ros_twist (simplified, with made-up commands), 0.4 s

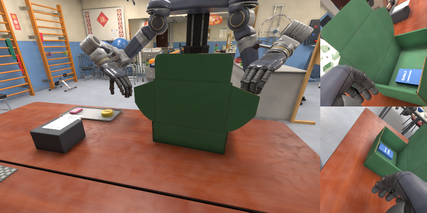R 396 -315 847, 0 1 -100, 16 99 1, 79, tips 15 -1 125, 21 93 126, 4 94 125, -12 94 122, -28 93 107. L 439 207 893, 12 -13 -98, -64 75 -18, 42, tips 15 -18 125, 21 -75 125, 3 -75 125, -13 -76 122, -28 -78 110. Base. Camera 1011 24 1052, -90 -22 -38, -24 97 -2

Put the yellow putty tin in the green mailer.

right_twist: {linear: {x: -0.031, y: -0.176, z: -0.117}, angular: {x: 0.00, y: 0.00, z: 0.00}}
right_gripper: {position: 0.080}
right_thumb: {thumb_x: 0.000, thumb_y: 0.000, thumb_z: 0.000}
right_index: {index_x: 0.000, index_y: 0.000, index_z: 0.000}
right_middle: {middle_x: 0.000, middle_y: 0.000, middle_z: 0.000}
right_ring: {ring_x: 0.000, ring_y: 0.000, ring_z: 0.000}
right_little: {little_x: 0.000, little_y: 0.000, little_z: 0.000}
left_twist: {linear: {x: 0.000, y: -0.001, z: 0.000}, angular: {x: 0.00, y: 0.00, z: 0.00}}
left_gripper: {position: 0.042}
left_thumb: {thumb_x: 0.000, thumb_y: 0.000, thumb_z: 0.000}
left_index: {index_x: 0.000, index_y: 0.000, index_z: 0.000}
left_middle: {middle_x: 0.000, middle_y: 0.000, middle_z: 0.000}
left_ring: {ring_x: 0.000, ring_y: 0.000, ring_z: 0.000}
left_little: {little_x: 0.000, little_y: 0.000, little_z: 0.000}
cmd_vel: {linear: {x: 0.000, y: 0.000}, angular: {z: 0.000}}
